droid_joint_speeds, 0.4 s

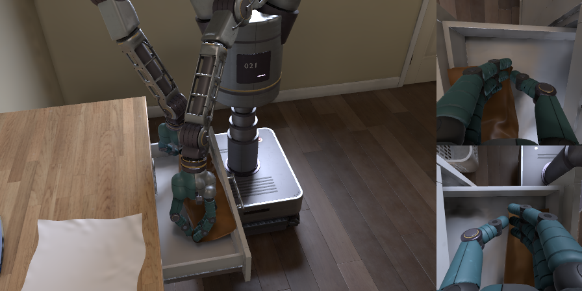R joints 41 63 8 115 -76 37 -47, 323 -368 711, -39 1 -92, 1 100 1, 0, tips 0 -17 232, 37 8 234, 0 11 236, -37 16 234. L joints -44 104 -28 48 13 27 128, 756 -367 709, 29 -10 -95, 0 -99 11, 0, tips 0 15 233, 37 -6 234, 0 -13 236, -37 -33 234. Torso joints 228. Camera 1678 -430 1831, -76 13 -63, 19 98 -2

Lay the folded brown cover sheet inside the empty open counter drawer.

[-0.05, 0.05, -0.11, -0.09, -0.09, 0.02, 0.09, 1.00, 0.000, 0.000, 0.000, 0.000, 0.000, 0.000, 0.000, 0.000, 0.000, 0.000, 0.000, 0.000, 0.02, 0.19, -0.04, -0.36, 0.02, 0.13, 0.11, 1.00, 0.000, 0.000, 0.000, 0.000, 0.000, 0.000, 0.000, 0.000, 0.000, 0.000, 0.000, 0.000, 0.000]
